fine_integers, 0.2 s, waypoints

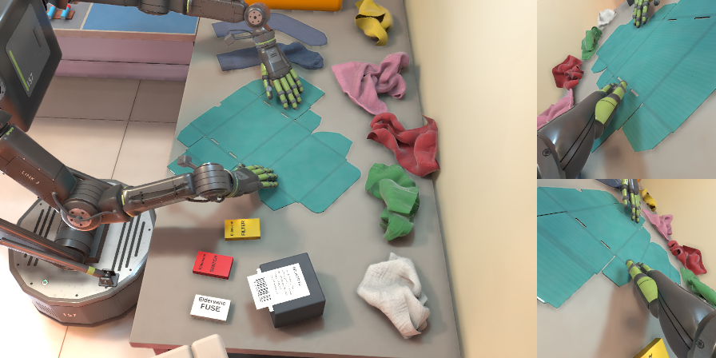R 586 -162 751, 1 -1 -100, 57 82 0, 30, tips 56 104 75, 27 143 97, 4 153 102, -18 145 97, -39 121 88. L 639 240 750, -1 3 -100, -58 81 3, 32, tips 56 -104 74, 27 -144 96, 5 -157 97, -18 -146 97, -40 -123 85. Base. Camera 698 -933 1853, -3 61 -79, 100 6 0
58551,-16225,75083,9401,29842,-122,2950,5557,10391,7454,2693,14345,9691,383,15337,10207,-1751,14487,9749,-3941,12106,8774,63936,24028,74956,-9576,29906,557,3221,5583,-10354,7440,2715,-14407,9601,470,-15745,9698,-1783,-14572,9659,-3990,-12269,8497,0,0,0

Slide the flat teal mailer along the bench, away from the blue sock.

58247,-16418,74258,9439,30077,-783,1446,5554,10393,7458,2687,14334,9705,456,14118,11321,-1756,14473,9765,-3972,12258,8523,63650,24073,74444,-9617,30020,966,2901,5569,-10392,7388,2696,-14269,9742,454,-15123,10415,-1796,-14506,9739,-4005,-12280,8458,14,-13,-2
